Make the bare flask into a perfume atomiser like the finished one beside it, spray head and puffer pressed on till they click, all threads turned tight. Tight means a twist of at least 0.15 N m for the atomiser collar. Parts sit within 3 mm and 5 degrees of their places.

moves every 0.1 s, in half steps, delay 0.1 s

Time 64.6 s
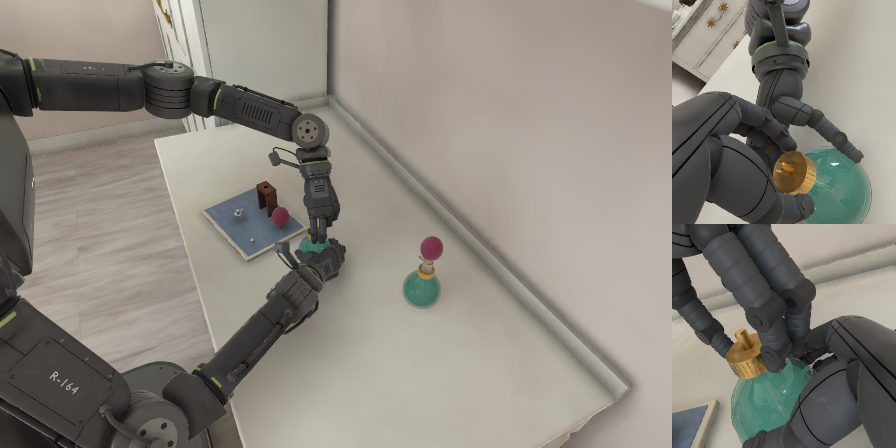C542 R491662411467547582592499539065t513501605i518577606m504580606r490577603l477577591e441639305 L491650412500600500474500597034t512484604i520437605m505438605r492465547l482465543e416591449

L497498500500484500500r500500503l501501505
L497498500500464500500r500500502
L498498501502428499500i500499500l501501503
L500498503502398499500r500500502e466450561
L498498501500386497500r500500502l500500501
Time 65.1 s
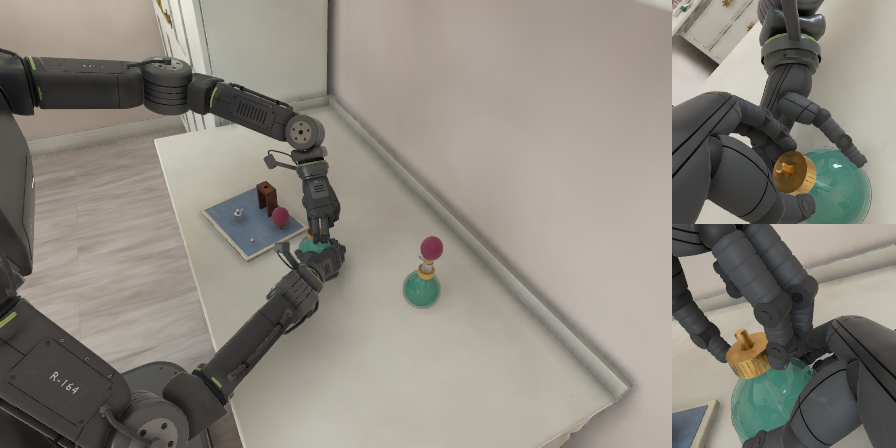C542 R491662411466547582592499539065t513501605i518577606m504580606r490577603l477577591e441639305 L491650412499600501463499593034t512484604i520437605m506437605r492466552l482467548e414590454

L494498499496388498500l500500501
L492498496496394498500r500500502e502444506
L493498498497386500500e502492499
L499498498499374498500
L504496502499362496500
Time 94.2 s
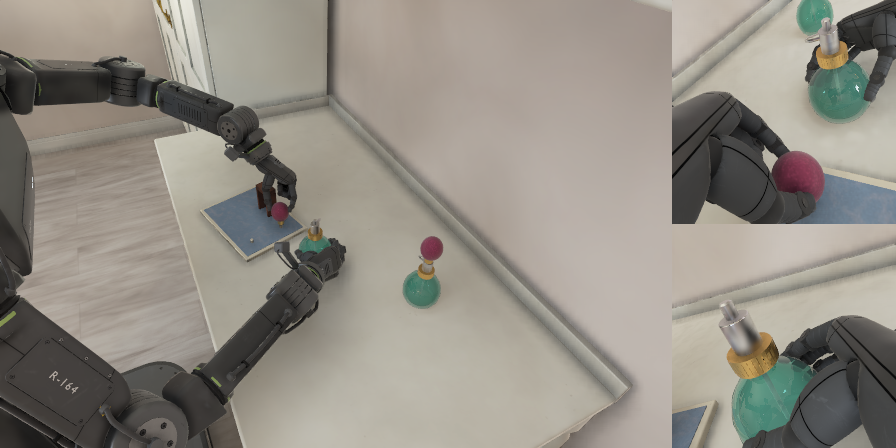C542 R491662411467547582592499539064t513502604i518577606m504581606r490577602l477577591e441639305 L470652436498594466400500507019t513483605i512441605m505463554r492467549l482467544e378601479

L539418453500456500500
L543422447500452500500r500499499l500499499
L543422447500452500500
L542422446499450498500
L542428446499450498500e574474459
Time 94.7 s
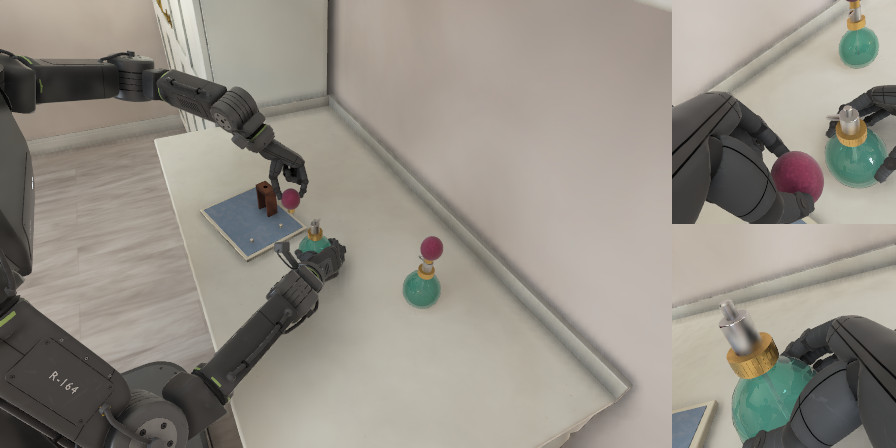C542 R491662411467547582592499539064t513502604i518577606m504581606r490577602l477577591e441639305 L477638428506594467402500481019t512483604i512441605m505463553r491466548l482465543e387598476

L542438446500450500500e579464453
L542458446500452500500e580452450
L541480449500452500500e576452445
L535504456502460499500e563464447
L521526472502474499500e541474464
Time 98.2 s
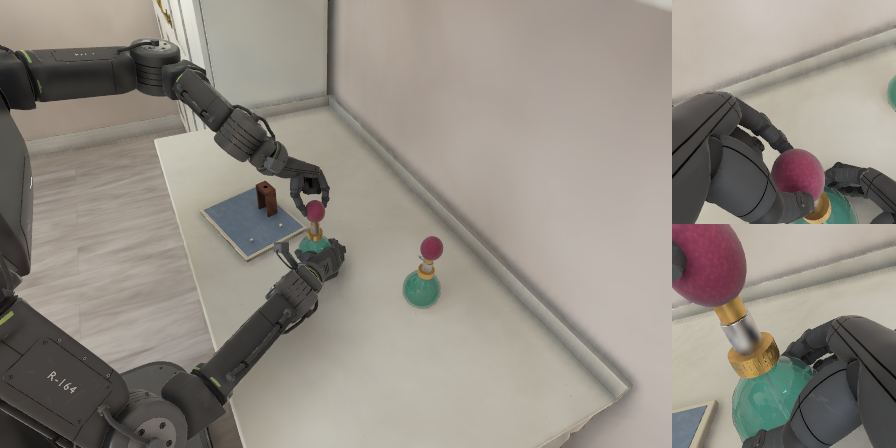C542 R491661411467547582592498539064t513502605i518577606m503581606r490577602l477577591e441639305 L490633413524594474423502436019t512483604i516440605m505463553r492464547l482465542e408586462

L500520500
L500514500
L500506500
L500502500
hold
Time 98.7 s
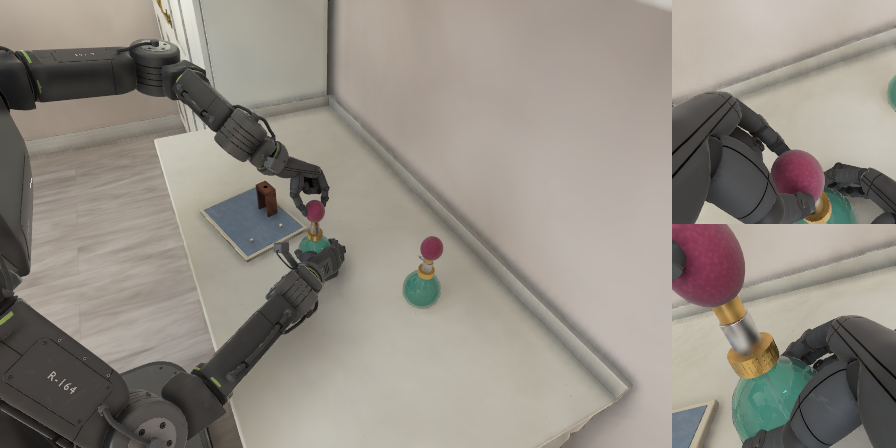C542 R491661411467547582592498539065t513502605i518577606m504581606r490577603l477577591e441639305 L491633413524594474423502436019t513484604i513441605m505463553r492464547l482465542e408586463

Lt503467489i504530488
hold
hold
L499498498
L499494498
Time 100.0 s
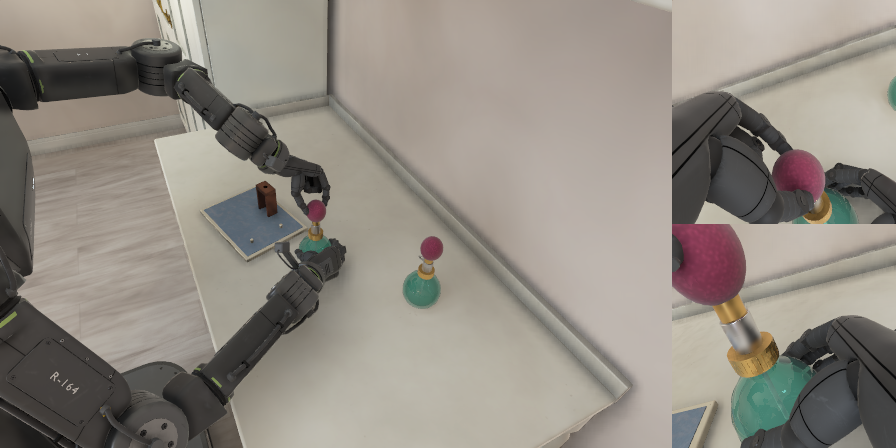C542 R491661411467547582592498539064t514502605i518577606m504580606r490577603l477577591e441639305 L491632413523594475424502436018t513482604i515440606m505463553r492464547l482465542e408586462

L497498500t500501500i500499500
Lt500501500i500499500
Rt500544490m501486500 Lt500502499i500499499
Lt500502500i500498500
L498500501t500508500i500492500m500501503r500501503l500502502
Lt500512501i499487500m500500505l500502504
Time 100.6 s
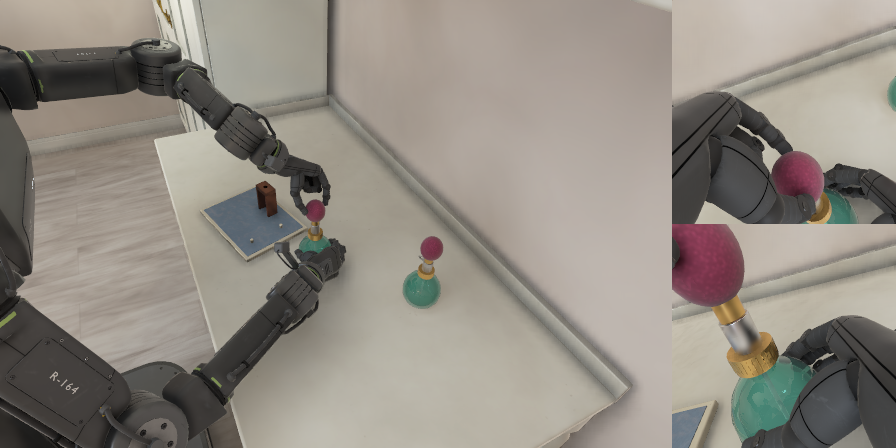C542 R491661411467547582592498539064t513502605i518577606m504580606r490577602l477577591e441639305 L491632413524594475423502436022t513485604i515437606m505463553r492464547l482465542e408586462

Lt500511500m500500505r500502506l500501503
Li498494499m500500505r500500503l501500505
Lm500500504r500500503
Lt500501500m500500504r500500502
Rt499523499i499487500m500493500r501496500 Lm500500502
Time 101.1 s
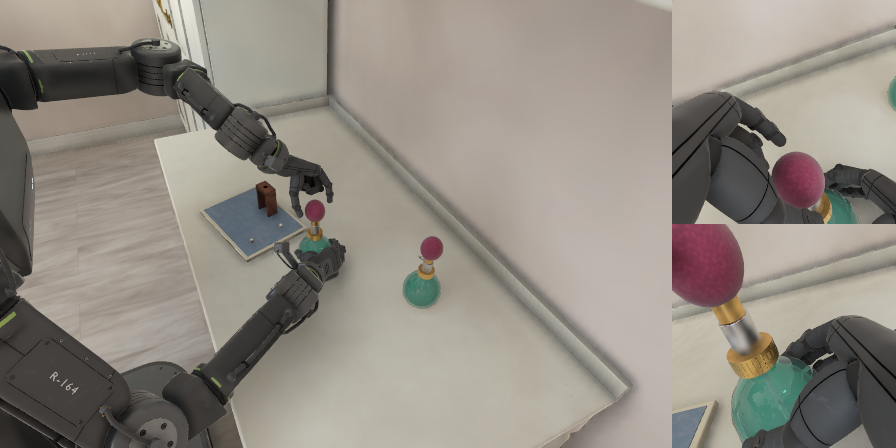C542 R491661411467547582592498539064t513502605i518577606m504580606r490577602l477577591e441639305 L491632413523594475423502436040t512497604i513425605m505463560r492465552l482467548e408586463

Rt499500500i500499500m500499500r500499500 Lr500500501l500500501
Rt500499500i500501500m500501500r500501500l500501500 Lr500500501
Rt500499500i499502500m500502500r500502500l500502499
R497500500t500499500i499502500m500502500r500503500l500503499
Rt500499500i499503500m500503500r500503500l500503499 Lr500501501
Rt500491499i500508499m500506500r500508500l500507497
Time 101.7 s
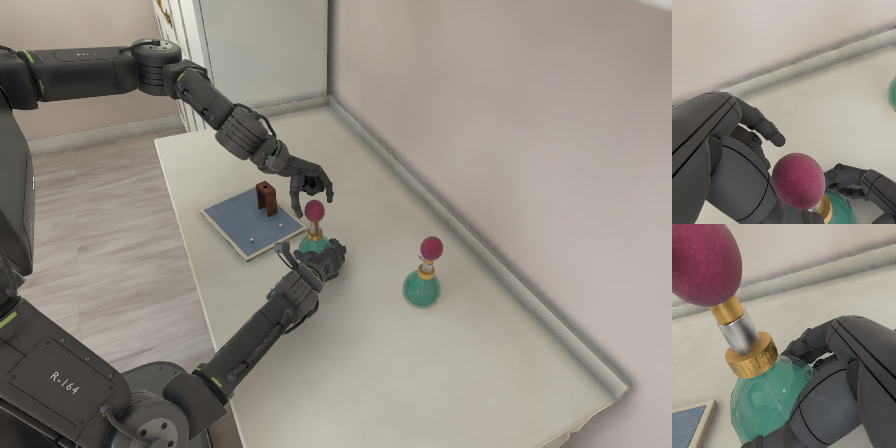C542 R491662411466547582592499539071t514498604i518580605m504583606r490579602l478577591e441639305 L491632413523594475423502436041t512497604i513425605m505463562r492465555l482467550e408586463

Rt500490499i500508499l499509495
Rt499493499i500506499r500507500 L497498500
Rm499502499r500505500l499505497
hold
hold
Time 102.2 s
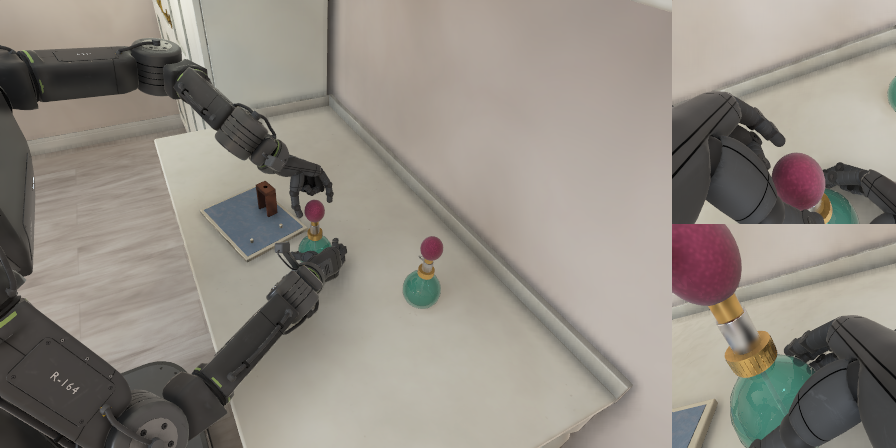C542 R491662411466547582592499539081t513489603i518589604m503589605r489590603l477585587e441639305 L491632413523594475423502436041t512497604i513425605m505463562r492466555l482467550e408586463

L495488504
L490470507e498474507
R503492490 L487450512e492448516
R508482474 L484434515e492432516
R515470456 L482420516e486418518
R519460443 L480408517e482404516
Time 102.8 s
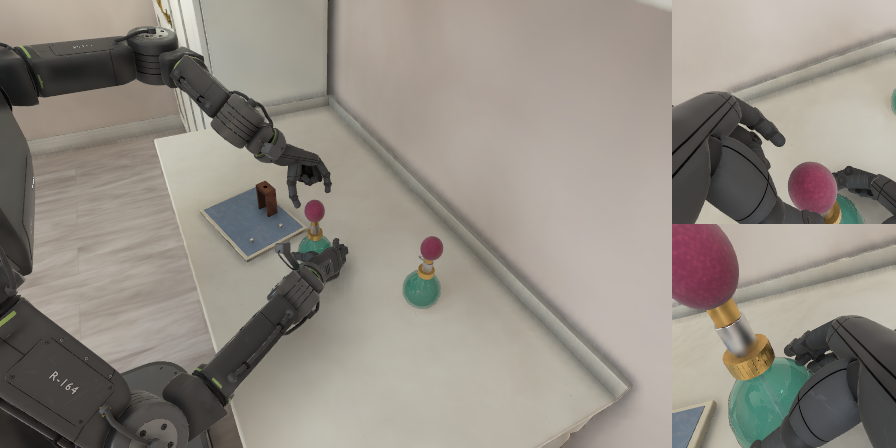C542 R491661410466547582592499539081t513489603i518589604m503589605r489590603l477585587e441638304 L489626415524594475423502436041t512497604i513425605m505463562r492466555l482467550e407579465

R523452435 L480408517e482402509
R527442427 L482420516
R529440428 L487442512
R524446439 L492466506
R516460458
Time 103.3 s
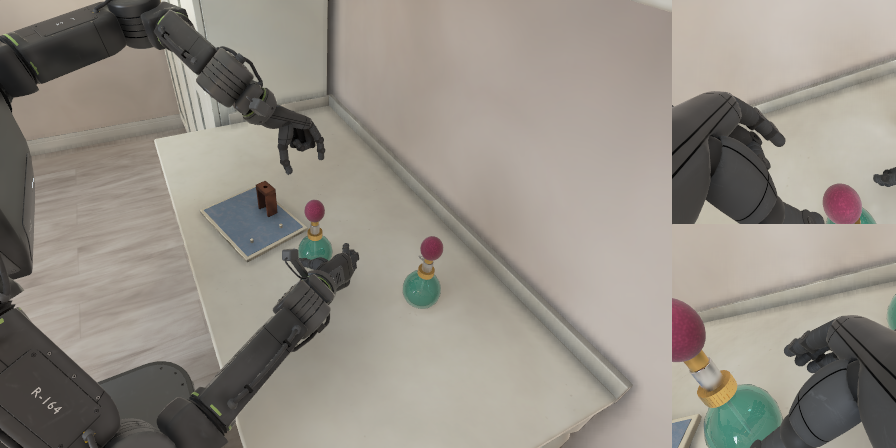C542 R497651397467547582592499538081t512489603i518589604m503589605r489590603l477585587e444632292 L486609418524594475423502436041t512497604i513425605m505463562r492466555l482467550e403563467

R508478477
hold
hold
hold
hold
hold
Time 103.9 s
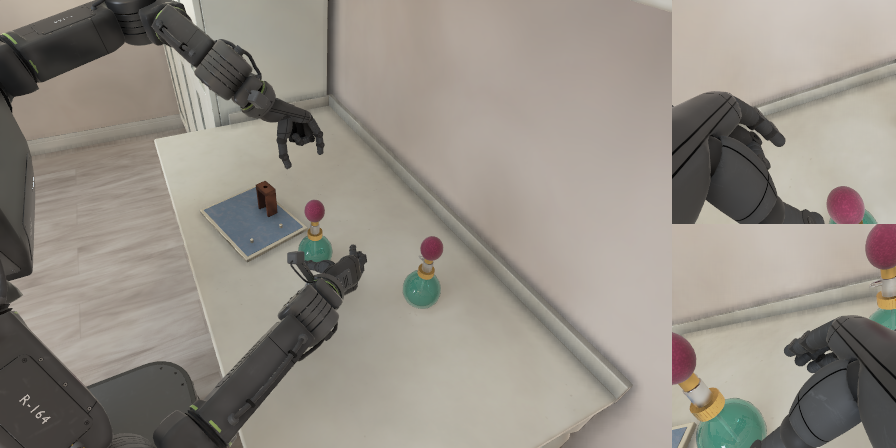C542 R499646391466547582592499539081t512489603i518589604m503589605r489590603l477585587e445629288 L486607418523594475423502436041t512497604i513425605m505463562r492466555l482467550e403562468

R497498502
hold
hold
hold
hold
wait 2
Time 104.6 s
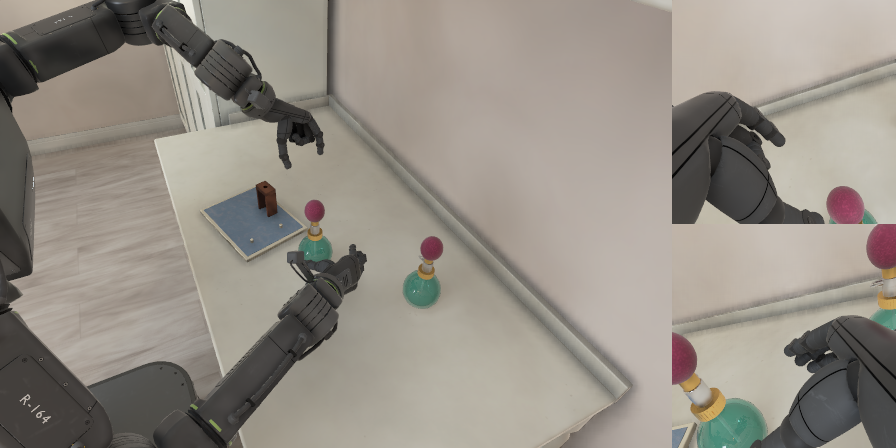C542 R499646391466547582592499539081t512489603i518589604m503589605r489590603l477585587e445629288 L486607418523594475423502436041t512497604i513425605m505463562r492466555l482467550e403562468

hold
hold
hold
hold
hold
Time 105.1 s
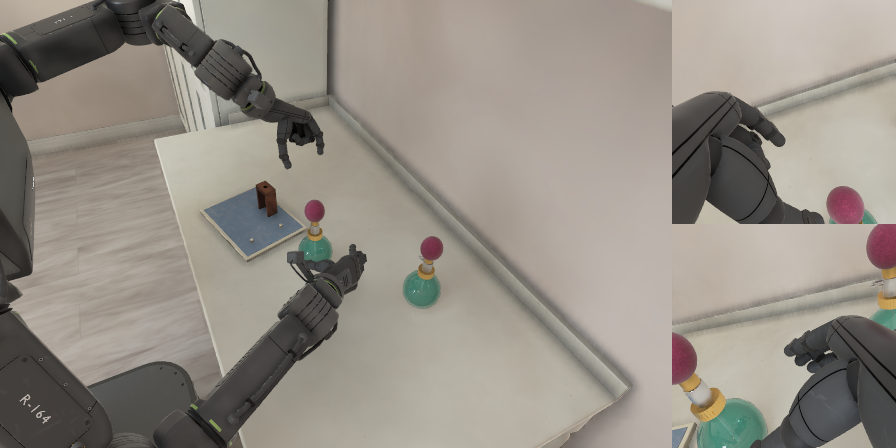C542 R499646391466547582592499539081t512489603i518589604m503589605r489590603l477585587e445629288 L486607418523594475423502436041t512497604i513425605m505463562r492466555l482467550e403562468

done
